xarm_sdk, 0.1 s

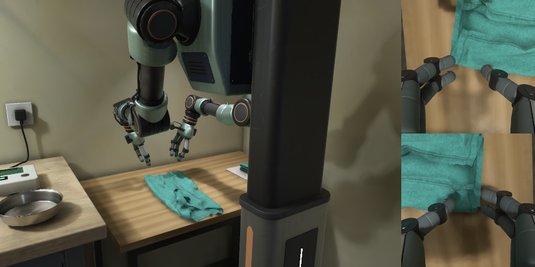R 578 -82 99, 12 33 -94, 99 -7 10, 34, tips 0 -26 145, 12 24 147, -12 25 147. L 585 59 101, 7 -35 -93, -99 6 -10, 33, tips 0 26 146, 12 -24 146, -12 -24 146. Base. Camera -578 527 520, 82 -52 -24, -53 -85 1
right.set_servo_cartesian([577.9, -81.7, 99.2, 173.8, -19.5, 88.2])
right.set_gripper_position(226)
right.move_thumb(0.0, -25.9, 145.5)
right.move_index(11.5, 24.4, 146.7)
right.move_middle(-11.5, 25.0, 147.1)
left.set_servo_cartesian([584.6, 59.0, 101.1, -173.7, -20.1, -95.9])
left.set_gripper_position(221)
left.move_thumb(0.0, 25.7, 145.9)
left.move_index(11.5, -24.3, 146.0)
left.move_middle(-11.5, -24.0, 146.4)
base.move(0.0, 0.0, 0.0)

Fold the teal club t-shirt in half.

right.set_servo_cartesian([574.5, -81.9, 86.2, 173.8, -19.5, 86.2])
right.set_gripper_position(229)
right.move_thumb(0.0, -26.0, 145.5)
right.move_index(11.5, 24.2, 146.8)
right.move_middle(-11.5, 25.1, 147.0)
left.set_servo_cartesian([584.8, 50.4, 89.0, -173.8, -20.1, -97.9])
left.set_gripper_position(223)
left.move_thumb(0.0, 25.9, 146.2)
left.move_index(11.5, -24.5, 145.6)
left.move_middle(-11.5, -24.6, 146.0)
